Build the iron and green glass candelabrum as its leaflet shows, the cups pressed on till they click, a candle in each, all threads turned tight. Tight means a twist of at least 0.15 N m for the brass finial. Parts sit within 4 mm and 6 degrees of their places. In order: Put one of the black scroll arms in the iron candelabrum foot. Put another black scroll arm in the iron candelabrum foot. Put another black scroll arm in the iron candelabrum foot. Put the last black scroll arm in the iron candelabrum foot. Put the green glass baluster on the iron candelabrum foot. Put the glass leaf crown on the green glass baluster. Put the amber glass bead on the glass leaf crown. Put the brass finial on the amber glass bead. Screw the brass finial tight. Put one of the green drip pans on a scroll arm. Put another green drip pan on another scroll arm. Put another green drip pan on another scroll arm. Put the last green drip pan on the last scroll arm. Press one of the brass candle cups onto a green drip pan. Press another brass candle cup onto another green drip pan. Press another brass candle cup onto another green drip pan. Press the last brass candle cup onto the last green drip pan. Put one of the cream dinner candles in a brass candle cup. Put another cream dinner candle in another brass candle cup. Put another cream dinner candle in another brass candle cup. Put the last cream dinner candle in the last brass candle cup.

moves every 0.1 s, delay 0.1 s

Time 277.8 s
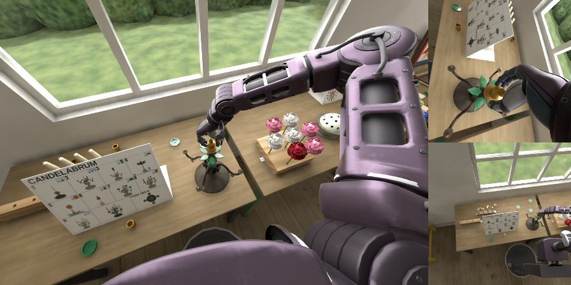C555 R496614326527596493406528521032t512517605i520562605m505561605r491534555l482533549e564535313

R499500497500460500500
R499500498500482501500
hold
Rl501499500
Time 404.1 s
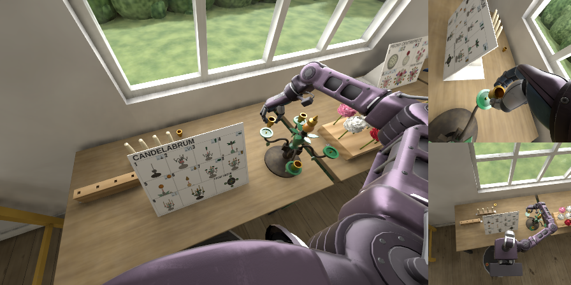C555 R555612352512598483408517535023t512521604i521556605m505558605r492535547l482534543e595557293

R501503499
R501507499500501500500
R501510499
R500509499
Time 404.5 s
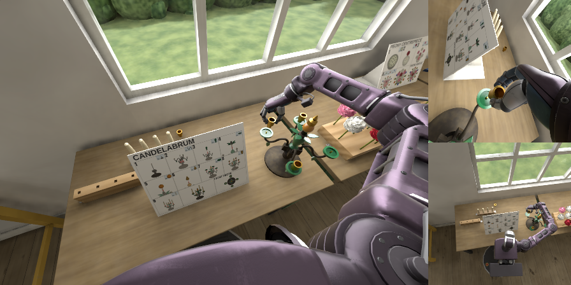C555 R555613353512598483408517535023t512521604i521556605m505558605r492535547l482534543e595557293

R500506499
hold
hold
hold
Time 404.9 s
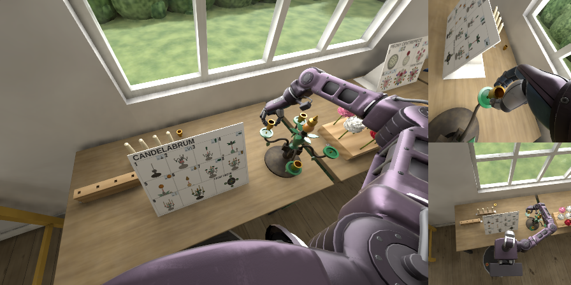C555 R556616352511598483408517536023t512521604i521556605m505558605r492535547l482534543e594558293

hold
Ri499495499m500492497r500501500l500501500
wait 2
R499500499
R498502499501501500500
